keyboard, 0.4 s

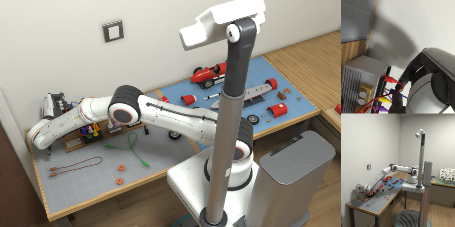R -440 1150 1139, 59 37 72, -77 -3 64, 0, tips 25 52 155, 26 78 157, 9 64 89, -15 61 79, -31 59 72. Base. Camera 1269, -1 73 69, 100 1 0

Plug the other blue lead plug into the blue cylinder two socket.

> f12 index 0 -1 -1
